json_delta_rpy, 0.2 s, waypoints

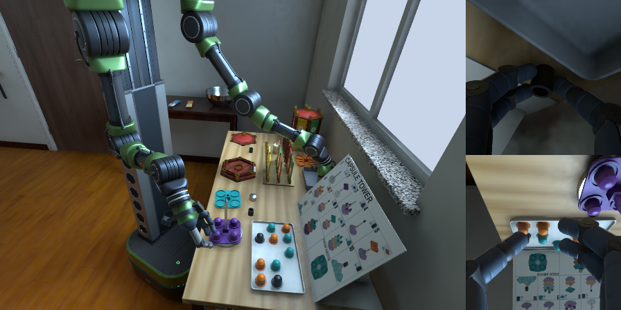R 510 -302 141, 41 28 -87, -57 82 0, 31, tips 0 -25 145, 12 23 146, -12 23 146. L 750 243 22, 30 -36 -88, 56 82 -14, 16, tips 0 17 146, 12 -15 147, -12 -17 147. Base. Camera 809 -675 722, -44 73 -53, 85 53 3

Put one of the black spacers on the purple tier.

{"right": {"position": {"x": 0.1, "y": 0.1, "z": -0.1}, "thumb": {"thumb_x": 0.0, "thumb_y": -0.1, "thumb_z": 0.0}, "index": {"index_x": 0.0, "index_y": 0.1, "index_z": -0.1}, "middle": {"middle_x": 0.0, "middle_y": 0.1, "middle_z": -0.1}}, "left": {"position": {"x": 0.6, "y": 0.0, "z": 1.2}, "grip": 0.00, "thumb": {"thumb_x": 0.0, "thumb_y": -5.1, "thumb_z": -1.7}, "index": {"index_x": 0.0, "index_y": 2.0, "index_z": -1.4}, "middle": {"middle_x": 0.0, "middle_y": 4.8, "middle_z": -1.5}}, "base": {"forward": 0.1, "left": 0.0, "turn_left": 0.0}}
